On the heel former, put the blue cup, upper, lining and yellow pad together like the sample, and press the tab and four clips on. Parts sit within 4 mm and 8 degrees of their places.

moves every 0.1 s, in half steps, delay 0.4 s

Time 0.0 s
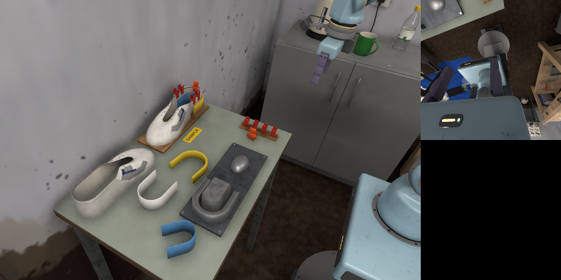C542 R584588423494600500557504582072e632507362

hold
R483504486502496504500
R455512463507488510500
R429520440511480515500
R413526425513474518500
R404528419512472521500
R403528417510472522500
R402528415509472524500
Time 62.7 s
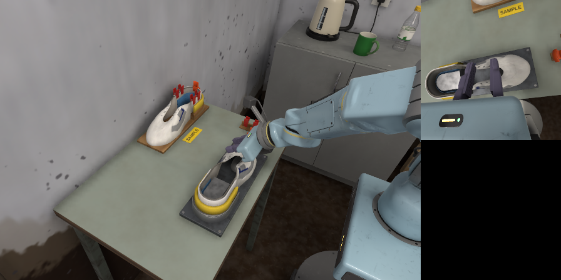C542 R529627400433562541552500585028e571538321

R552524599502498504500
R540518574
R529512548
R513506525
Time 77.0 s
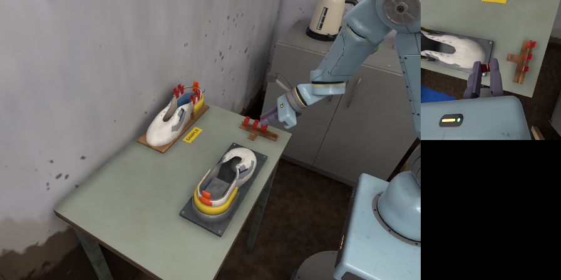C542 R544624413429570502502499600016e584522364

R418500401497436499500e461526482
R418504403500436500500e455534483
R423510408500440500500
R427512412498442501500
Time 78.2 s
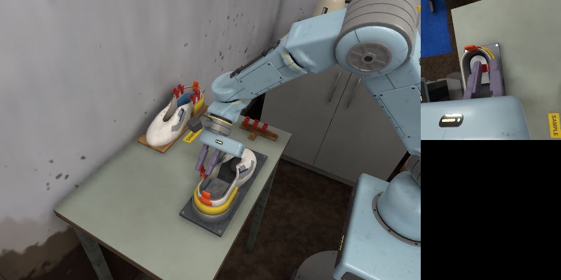C542 R503625366465571439413499549016e566536355

R500522500
R498526501
R500522500
R500514500
hold
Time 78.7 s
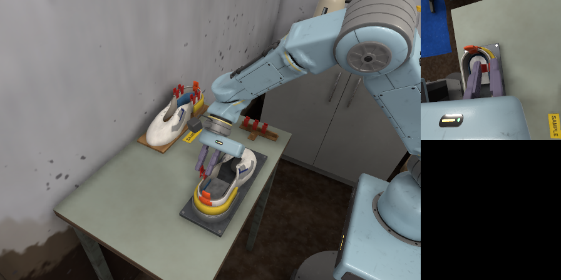C542 R503627366466571438413500549016e564537355

hold
R500508500
R500514500
R500516500
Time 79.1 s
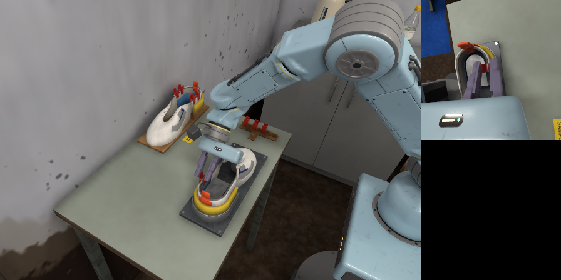C542 R503631366465571438413500549016e563539356

R500520500
hold
hold
R502510499
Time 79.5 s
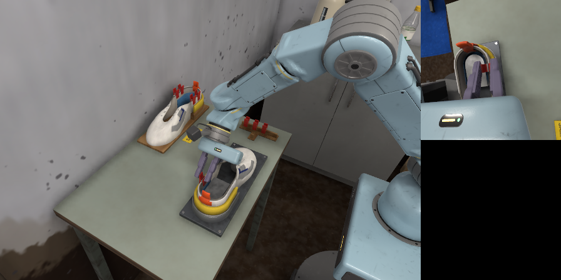C542 R503631366465570438413500549016e562539356

R502502499
R502500499
hold
R500496500
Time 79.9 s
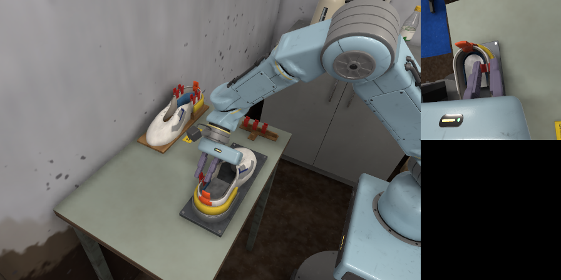C542 R503632366465570438413500549016e562540356

R500494500
R500494500
Re499500492
hold
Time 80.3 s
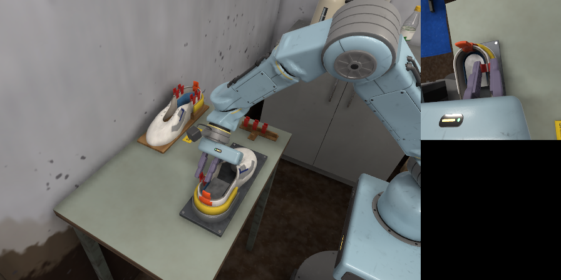C542 R503632366465571438413500549015e562539356

hold
hold
hold
hold
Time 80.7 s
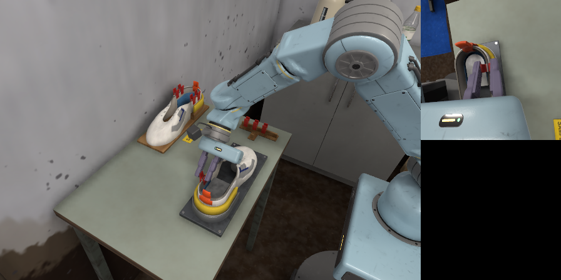C542 R503631366465571438413500549015e562539355

R500504500
R500508500
R500508500
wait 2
R500502500502500499510
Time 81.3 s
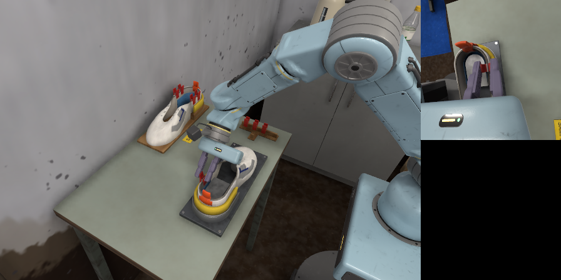C542 R503632366465571438413500549015e562540355

R500502500502500499508
hold
hold
hold
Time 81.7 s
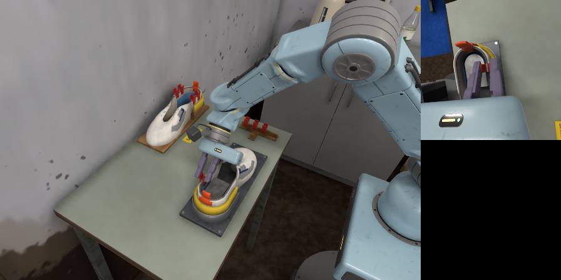C542 R503632366465571438413500549018e562540355

hold
R500470504500502500508
R506442513498508501500
R532444547497530503500
R561468585497552503500
R577490606495564504500e547460527
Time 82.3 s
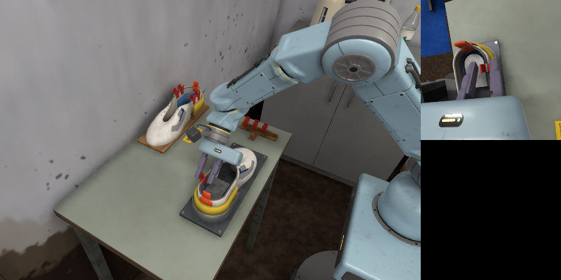C542 R503632366466571439413500549024e563538355

R580508608495566504500e533474529
R580520608497566503500e524486533
R583522609498566505500e517492538
R583526609498566505500e507502543
